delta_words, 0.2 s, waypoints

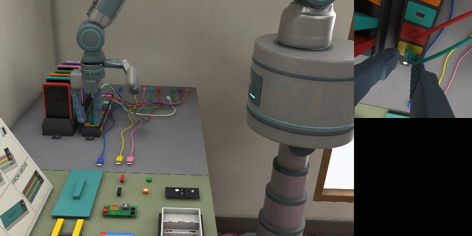R -220 488 1067, 0 100 0, 100 0 1, 25. Base. Camera 539, 2 40 91, 100 -4 0

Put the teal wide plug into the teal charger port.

R left 3 away 14 tipaway 0 B500500500
